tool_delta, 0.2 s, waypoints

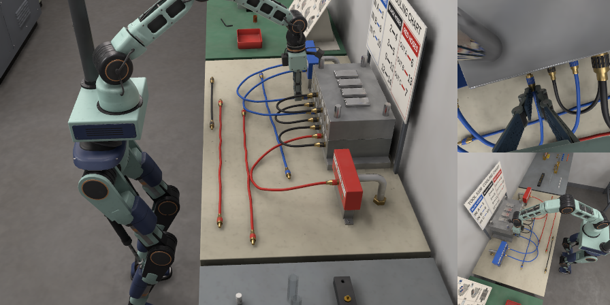R 222 1026 1657, 8 100 0, 2 -1 -100, 9. Base. Camera 1095, -2 61 79, 100 3 0

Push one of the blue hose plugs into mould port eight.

R510501501500500500491 B500500500
